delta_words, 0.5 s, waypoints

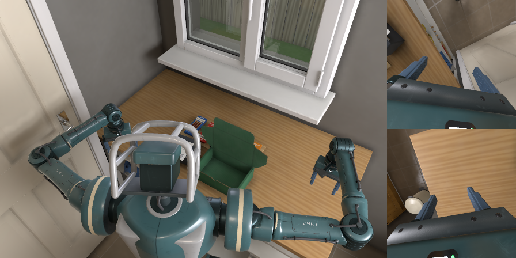R 449 1069 692, -9 99 -11, -82 -1 57, 74. L -366 1071 925, -1 100 1, -97 0 -24, 110. Base. Camera 2021, -3 72 69, 100 5 0

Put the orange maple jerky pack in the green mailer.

R left 1 up 1 near 1 L left 1 up 1 near 1 tipaway 0 B527486516
